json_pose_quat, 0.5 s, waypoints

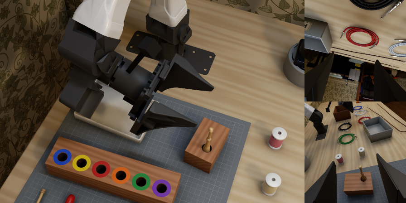R 292 -175 171, 5 95 -32, 100 -5 -1, 75. L 306 299 100, 63 -2 -78, -4 100 -7, 75. Camera 697 -106 756, -53 -20 -82, -36 93 1
{"right": {"position": [0.292, -0.175, 0.171], "rotation": [0.404, -0.590, -0.556, -0.423], "gripper": 0.075}, "left": {"position": [0.306, 0.299, 0.100], "rotation": [0.333, -0.032, 0.942, -0.024], "gripper": 0.075}}

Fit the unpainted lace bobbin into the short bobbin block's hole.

{"right": {"position": [0.291, -0.176, 0.176]}}
